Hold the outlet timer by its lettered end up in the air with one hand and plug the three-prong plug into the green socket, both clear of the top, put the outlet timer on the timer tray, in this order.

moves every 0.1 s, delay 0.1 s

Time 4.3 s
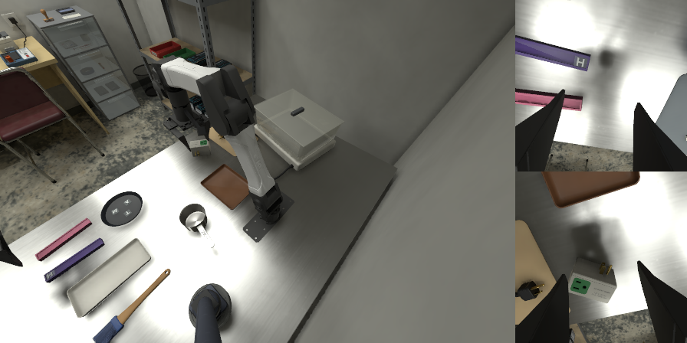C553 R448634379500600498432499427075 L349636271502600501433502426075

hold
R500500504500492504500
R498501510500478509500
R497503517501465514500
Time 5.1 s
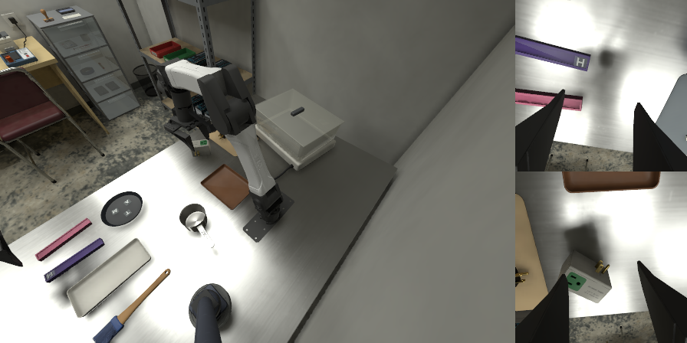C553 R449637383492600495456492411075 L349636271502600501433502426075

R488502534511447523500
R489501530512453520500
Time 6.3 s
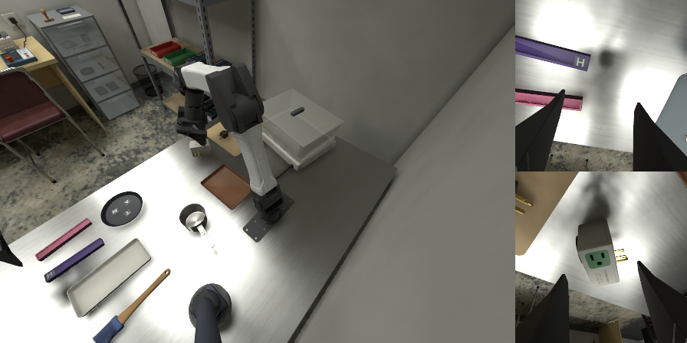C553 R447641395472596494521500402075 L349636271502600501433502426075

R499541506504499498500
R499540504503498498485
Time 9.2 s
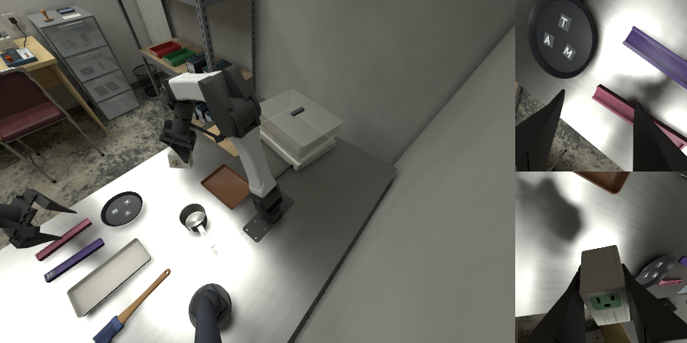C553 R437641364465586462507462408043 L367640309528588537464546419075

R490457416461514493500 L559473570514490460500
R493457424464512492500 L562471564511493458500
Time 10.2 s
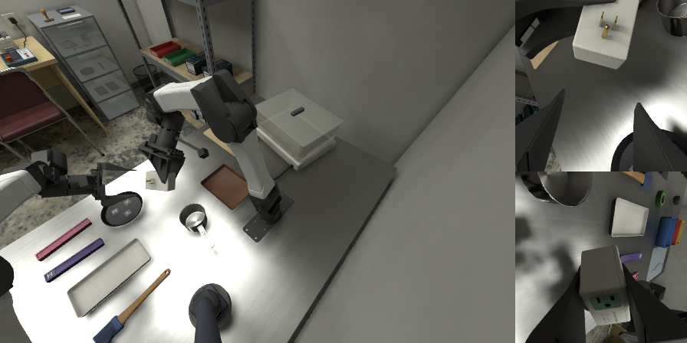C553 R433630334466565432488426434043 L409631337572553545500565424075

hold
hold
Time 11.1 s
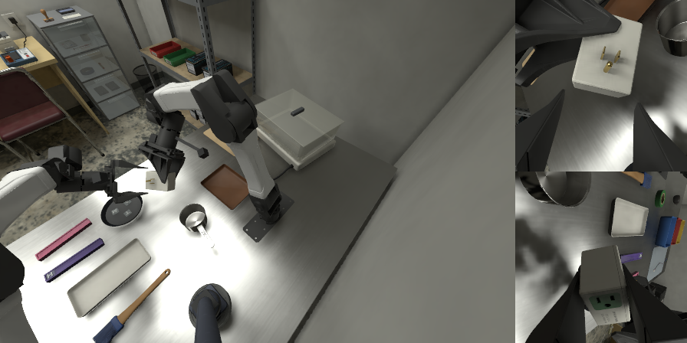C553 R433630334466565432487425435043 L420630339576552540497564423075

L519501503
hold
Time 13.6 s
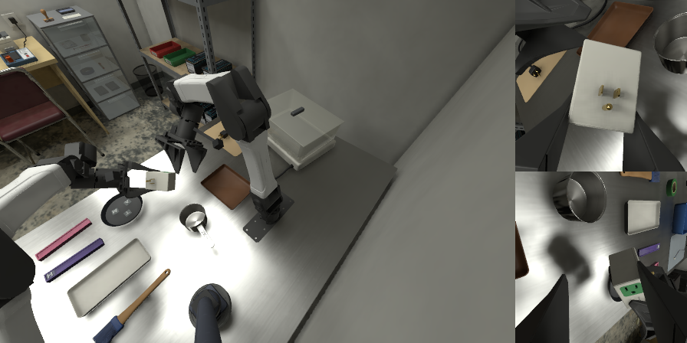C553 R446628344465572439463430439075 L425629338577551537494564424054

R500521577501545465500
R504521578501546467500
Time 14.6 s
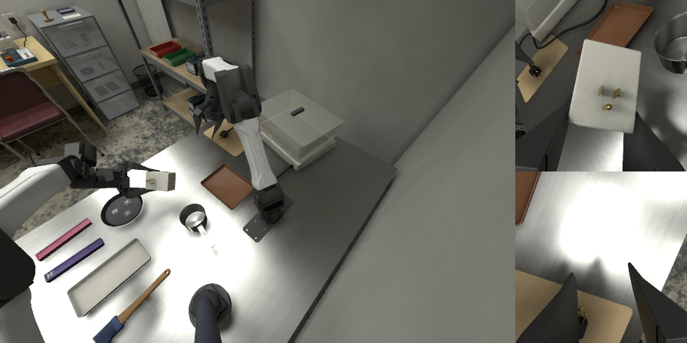C553 R452641400474594477404478519056 L425629338577551537494565424054

R534529561501540481500
R530524548501532486500
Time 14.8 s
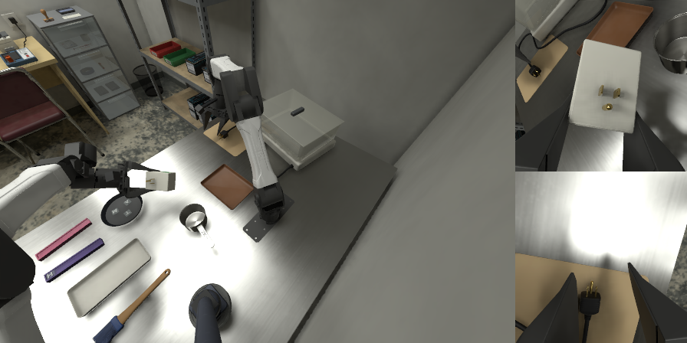C553 R457645410478596483408485537056 L425629338577551537494565424054

R523519536501523490500
R515513522500515493500
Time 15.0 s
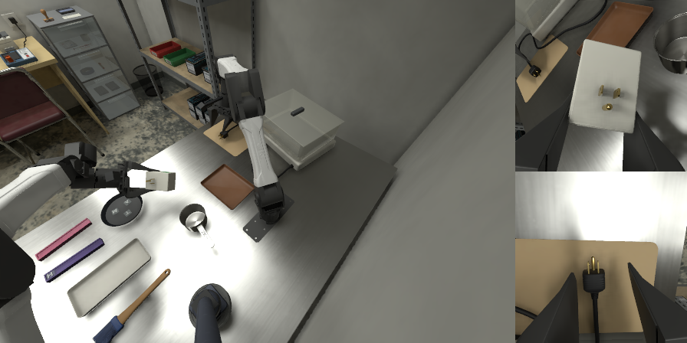C553 R461648417481597487414490550056 L425629338577551537494565424054

hold
hold
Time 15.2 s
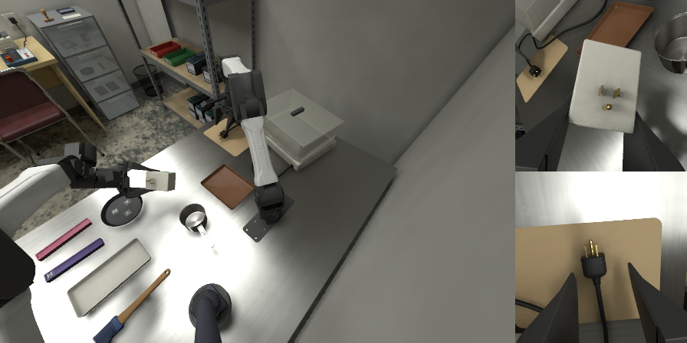C553 R463649419483598488417492555056 L425629338577551537494565424054

hold
R503509505503503499500
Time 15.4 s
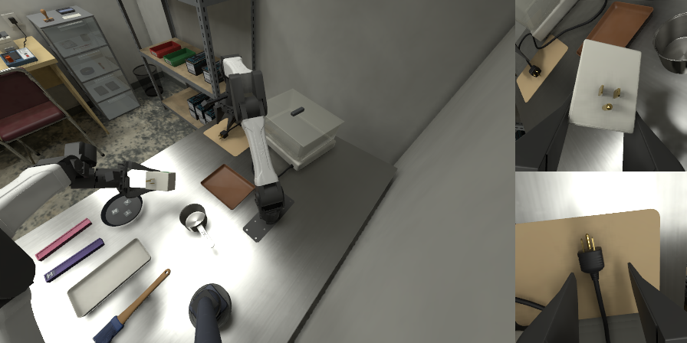C553 R464649421483598490418492557056 L425629338577551537494565424054

R503513506506503499500
R505519505507503499500
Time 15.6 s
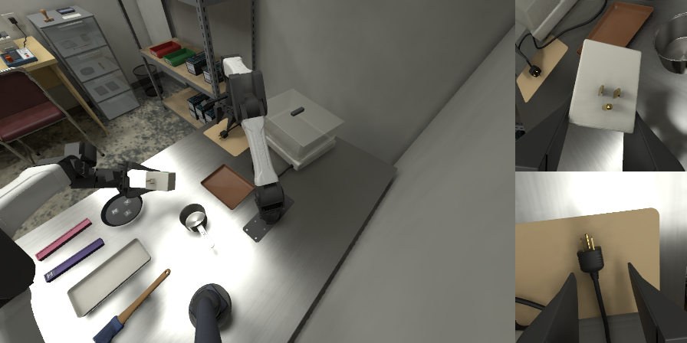C553 R464649421483598490419492558056 L425629338577551537494565424054

R506519503506504499500
R505511504507504499500
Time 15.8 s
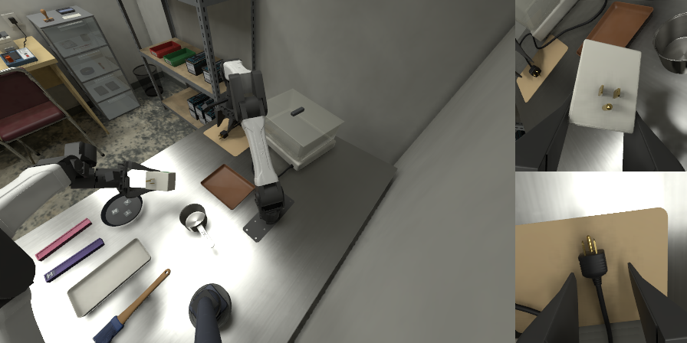C553 R465654419484598488419494558056 L425629338577551537494565424054

R504504505507503500500
R504499505
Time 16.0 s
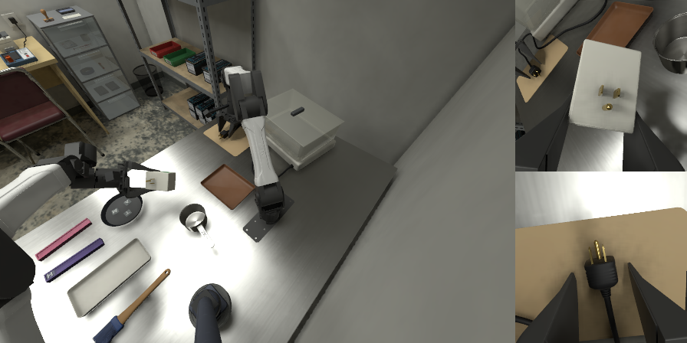C553 R465658418485598488419495559056 L425629338577551537494565424054

hold
hold
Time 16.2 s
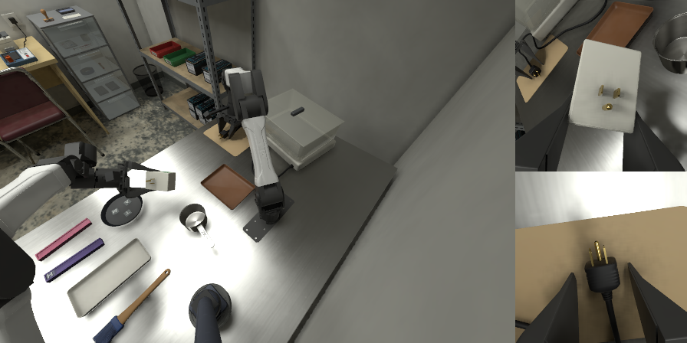C553 R465659418485598489420494559056 L425629338577551537494565424054

R503495505504502499460
R503495505504502499460
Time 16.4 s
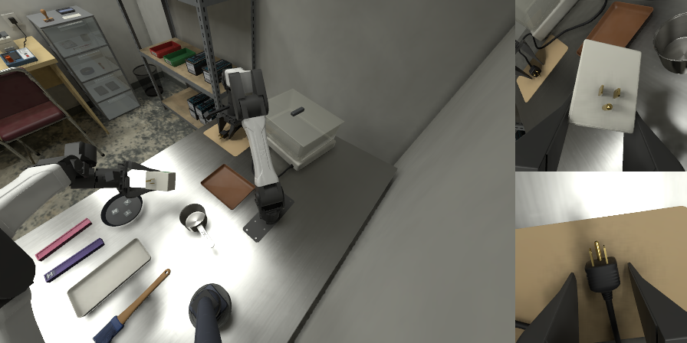C553 R465659418485598490420494559056 L425629338577551537494565424054

R503495505504502499460
R503495504503502499470
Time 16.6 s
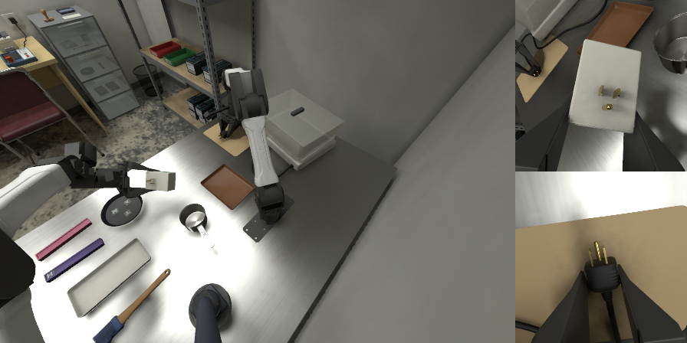C553 R465659418485598491420493559030 L425629338577551537494565424054

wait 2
R500481501502501501500 L506478498502501496500
R497466498501500503500 L510466495501501494500
R493446496502498506500 L512461494500502493500
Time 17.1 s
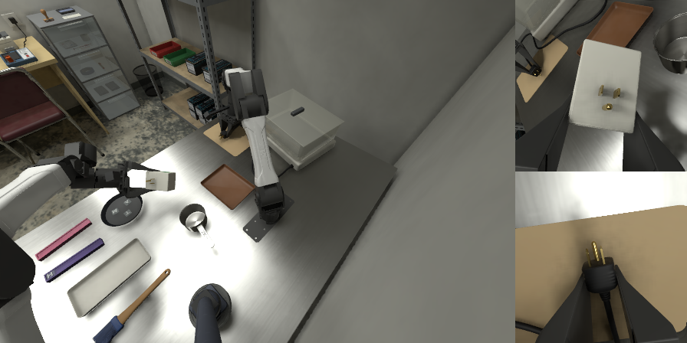C553 R465659418485598490420493559029 L425629338577551537494565424054

R488427494505496511500 L514458492499501492500
R479418488509492518500 L516454491497502491500
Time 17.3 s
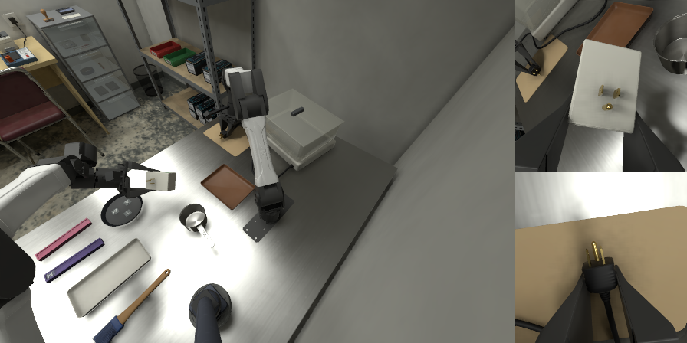C553 R465657417485598489420494559029 L426629338578551537494564423054

R473415477512488525500 L518451489495501489500
R469414467514484531500 L520451485491501488500
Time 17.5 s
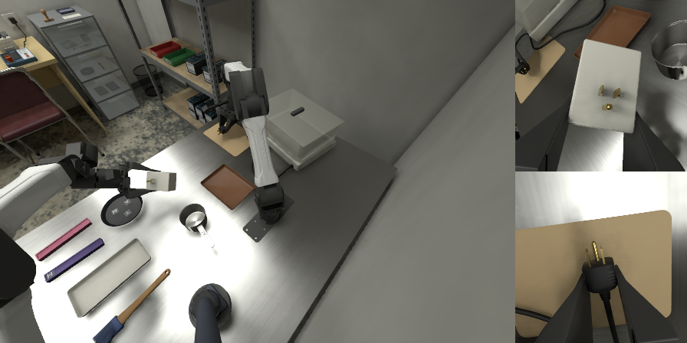C553 R464650418481598491419490558029 L427628337578551535495561421054

R468419457514481534500 L522454480488501486500
R469425450515478535500 L524455478486501485500
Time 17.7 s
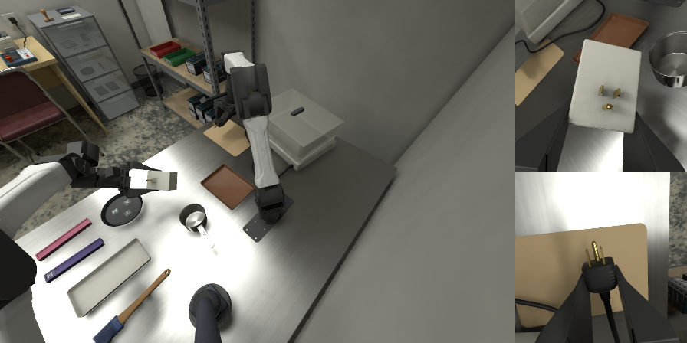C553 R460635413468595497418474552029 L429626336580551532497557418054

R470430448517477536500 L525456477485501485500
R473433444519476537500 L525457477484500485500
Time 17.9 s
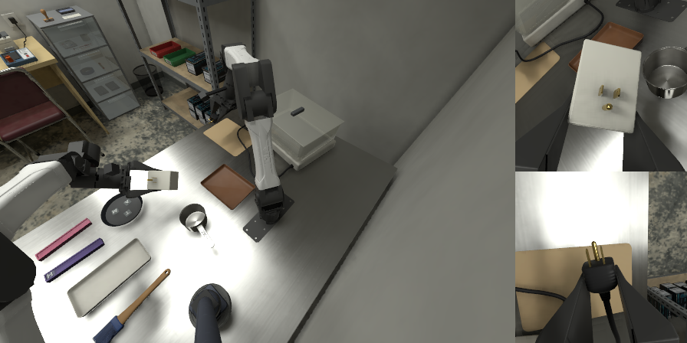C553 R458628408459591499419464546029 L431624334582550530499553415054

R477434440520476537500 L524458477483500485500
R481436437522475538500 L523458477483500485500
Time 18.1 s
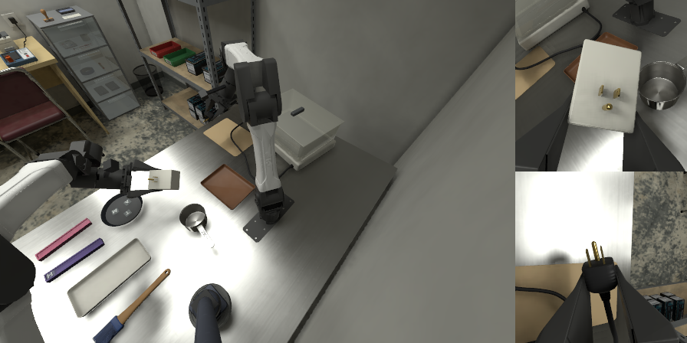C553 R455621401447585499421451536029 L433621332584548526501547412054

R484439434523474538500 L523458479483500485500
R488445431523474537500 L522459486485500486500
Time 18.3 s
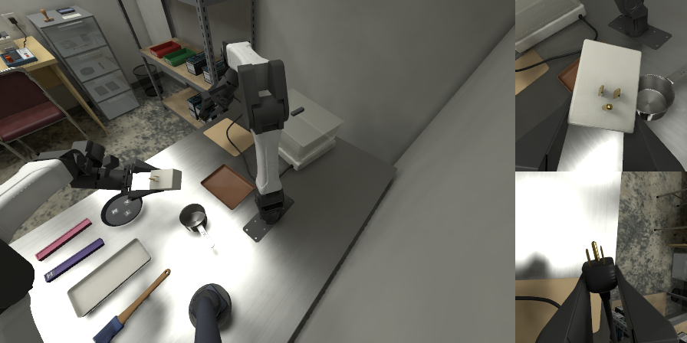C553 R453613392435576500426437525029 L436619330585547523503540408054

R493451429523474537500 L521461493486499487500
R496458427523474535500 L520465499487499487500
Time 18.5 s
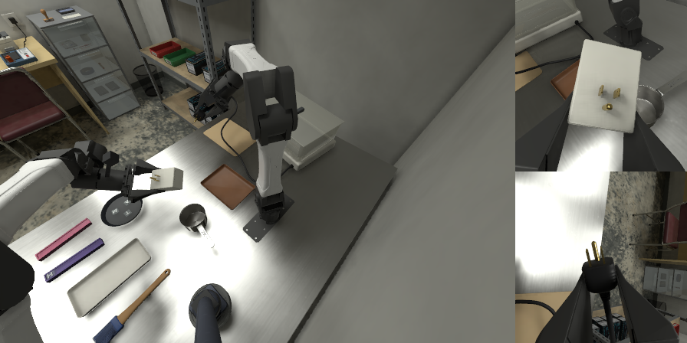C553 R452606383425566500435425512029 L438616328587545520504533406054

R498465427522475533500 L519467504489499488500
R495476430518478527500 L518467506491499489500
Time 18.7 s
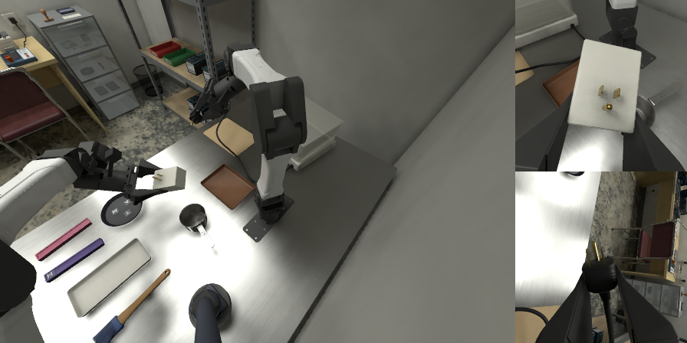C553 R452601373416555497445416499029 L441615328588544517505526404054

R491487434513480521500 L516471507493500490500
R489498448508485512500 L514476508496500491500
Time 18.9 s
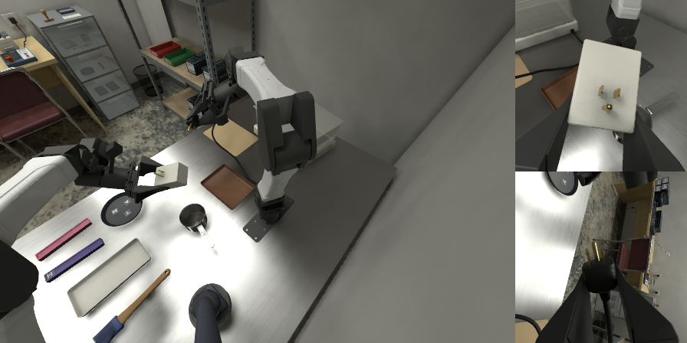C553 R452597360410543492458410485029 L443611329589542516507522403054

R489505464505490506500 L511481510499501492500
R491505481502495502500 L509486511500501493500
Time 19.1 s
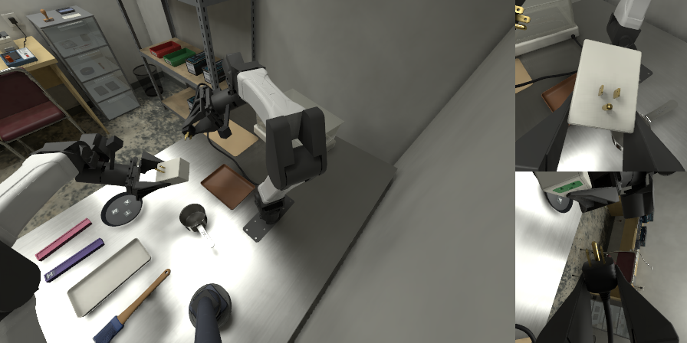C553 R451597352409539486464409478029 L445608329590541516507522403054

R493504491501498501500 L508490511
L507492509500501494500
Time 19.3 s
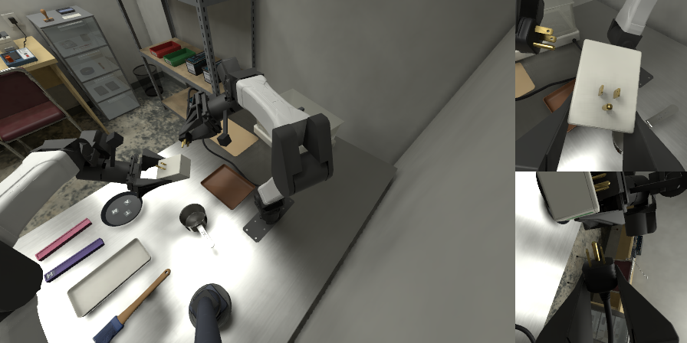C553 R450598349409539483466409477029 L446607330590540516507522403054

hold
hold
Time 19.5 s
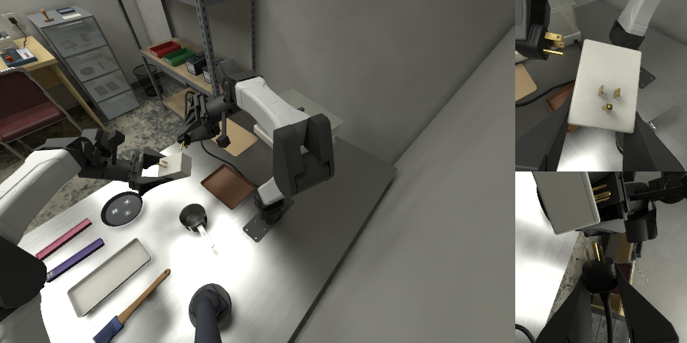C553 R449598348409538483466409477029 L446607332590540516507522403054

hold
hold
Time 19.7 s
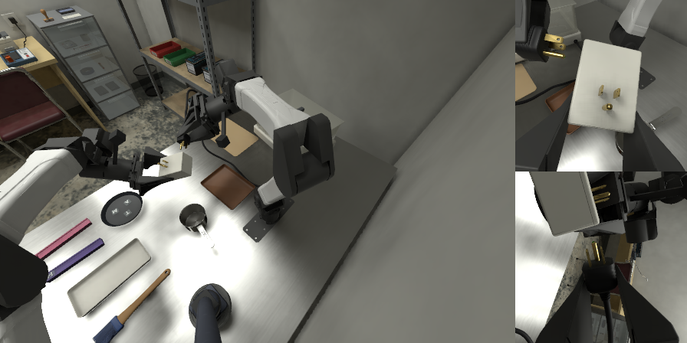C553 R449598349409538483466409477029 L446607332590540516507522403054

hold
hold
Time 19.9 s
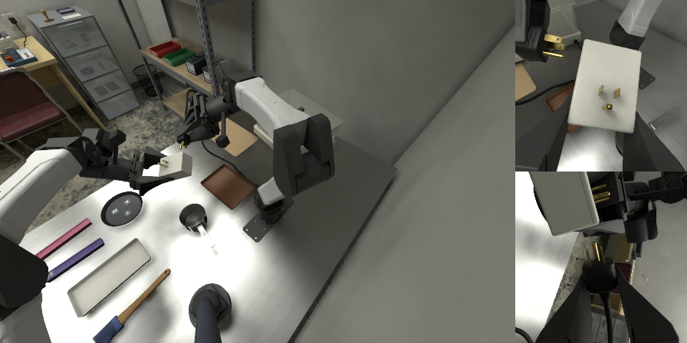C553 R449598349409538483466409477029 L446607332590540516507522403054

hold
hold
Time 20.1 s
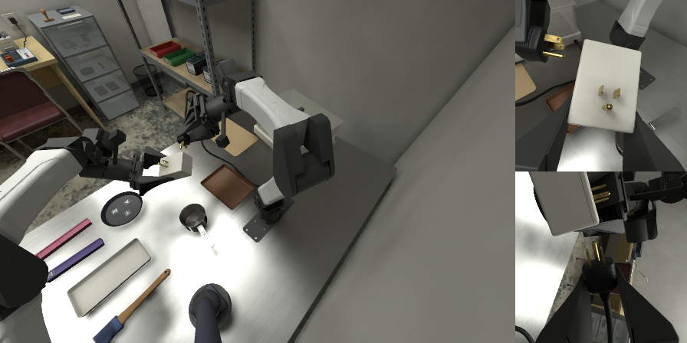C553 R449598349409538483466409477029 L446607332590540516508522403054

hold
hold
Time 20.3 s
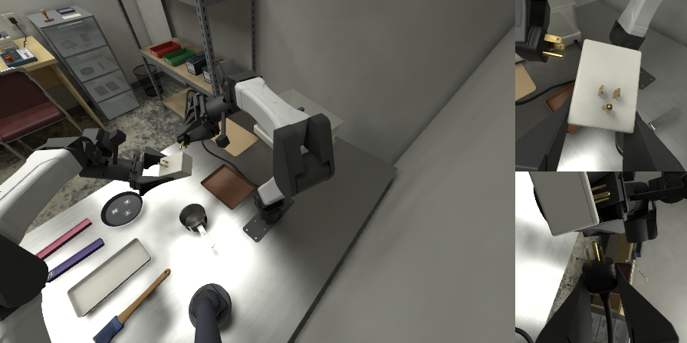C553 R449598349409538483466409477029 L446607332590540516508522403054

R497502500510497502500 L504490509506501494500
R494504502518494503500 L504488514509500495500
R494504502519493504500 L504488515510500495500
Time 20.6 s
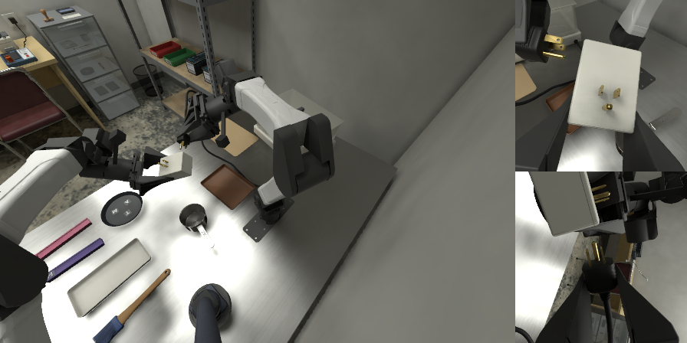C553 R448599348409539483466409475029 L446607332590540517508523403054

hold
L504489509
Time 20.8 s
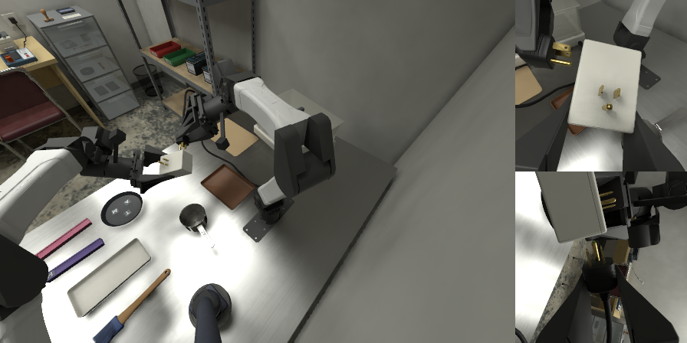C553 R448599348410539482468411467029 L446606334590539519509527404054

hold
hold
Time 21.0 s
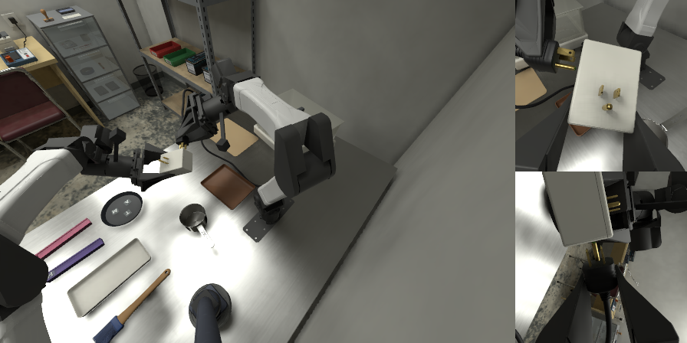C553 R447599349409539483469412465029 L446606335590539520509528404054

hold
R498501502506499502500 L504491504504502495500
R498500503 L504490505505502495500
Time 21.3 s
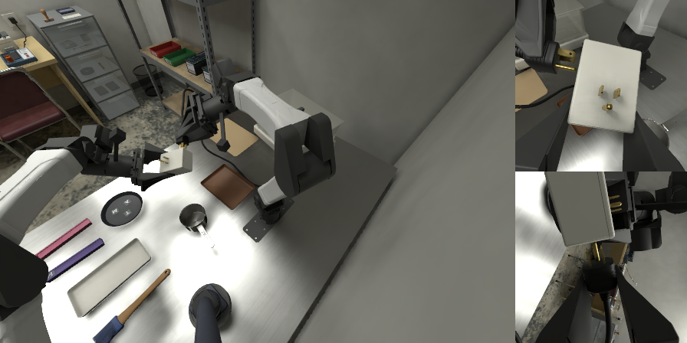C553 R447599349409538483469412464029 L446606335590539520509528405054

hold
L504490505505502495500
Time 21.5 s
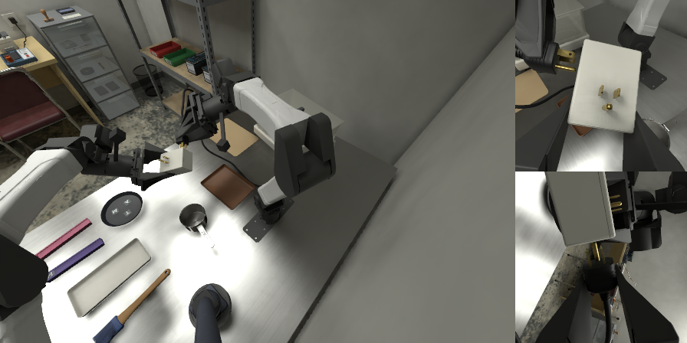C553 R447599349409538483470412463029 L446606335590539520509529405054

hold
R498501502505500501500
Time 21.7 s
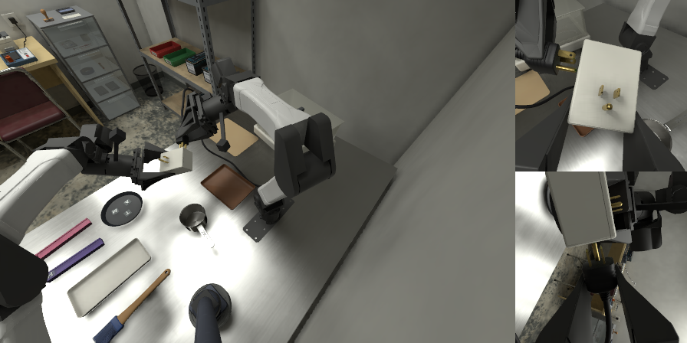C553 R447599349409538483470412463029 L446606335590539521509530405054

L504491503
hold
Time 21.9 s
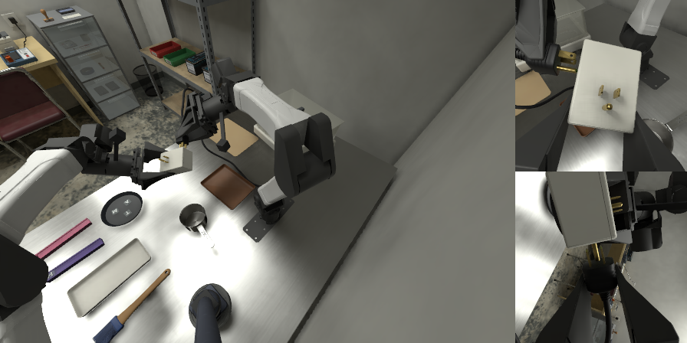C553 R447599349409538483470412463029 L446606335590539521509531405054

L504491503
R498500500 L503490506502501494500
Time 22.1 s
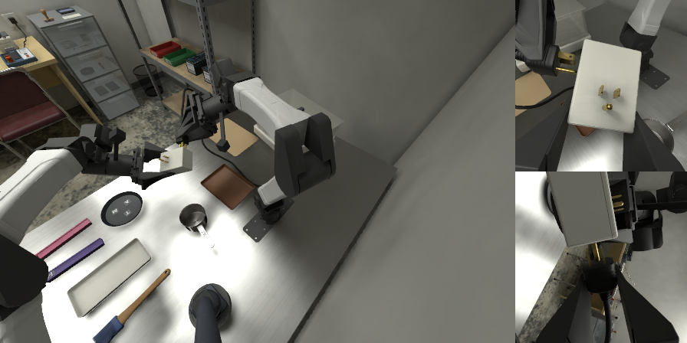C553 R447599349409538484470413462029 L446606336590539521509531405054

R498500499504499501500 L503489508501500494500
L503489509
L503489508
